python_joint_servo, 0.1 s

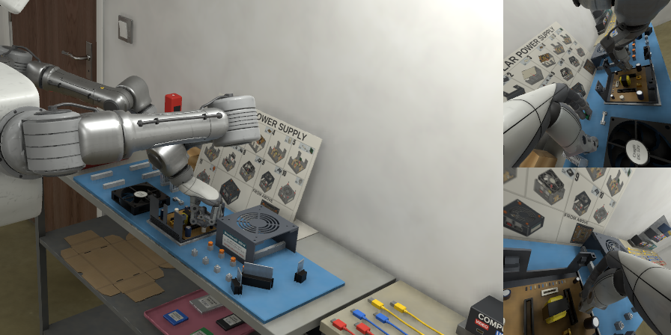R joints 87 27 -100 89 -119 86 -47, 598 -64 40, 0 0 -100, 69 -72 0, 0, tips 18 44 122, 20 56 124, 7 48 74, -11 45 66. L joints 56 60 -66 113 65 -47 18, 636 168 111, 0 0 -100, -64 77 0, 44, tips 14 -21 134, 25 -81 136, 7 -81 136, -11 -43 71. Torso joints 782. Base. Camera -435 -1270 922, 64 65 -41, 74 -67 9
right.servo_j([1.519, 0.477, -1.745, 1.552, -2.084, 1.506, -0.827])
right.gripper.move(0.000)
right.move_thumb(0.018, 0.044, 0.122)
right.move_index(0.020, 0.056, 0.124)
right.move_middle(0.007, 0.048, 0.074)
right.move_ring(-0.011, 0.045, 0.066)
left.servo_j([0.982, 1.054, -1.155, 1.979, 1.127, -0.824, 0.311])
left.gripper.move(0.044)
left.move_thumb(0.014, -0.021, 0.134)
left.move_index(0.025, -0.081, 0.136)
left.move_middle(0.007, -0.081, 0.136)
left.move_ring(-0.011, -0.043, 0.071)
torso.move(0.782)
base.move(0.000, 0.000, 0.000)

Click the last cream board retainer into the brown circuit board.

right.servo_j([1.512, 0.473, -1.750, 1.548, -2.092, 1.499, -0.827])
right.move_thumb(0.018, 0.047, 0.121)
right.move_index(0.021, 0.052, 0.123)
left.servo_j([0.982, 1.054, -1.155, 1.978, 1.128, -0.824, 0.310])
left.move_thumb(0.014, -0.020, 0.134)
left.move_index(0.025, -0.082, 0.135)
